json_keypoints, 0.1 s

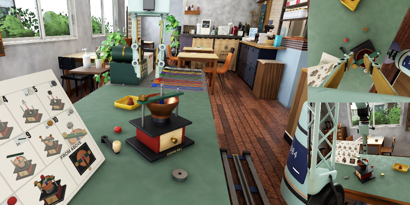R 641 21 253, 0 1 -100, -98 -19 0, 45. Camera 503 674 380, 17 -93 -34, -98 -19 2
{"arm": {"points": [641.4, 19.3, 373.2, 673.2, 27.1, 253.2, 609.3, 14.8, 253.1]}}

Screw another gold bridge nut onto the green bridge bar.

{"arm": {"points": [641.3, -18.3, 346.9, 670.1, -3.3, 226.9, 612.3, -33.0, 226.9]}}
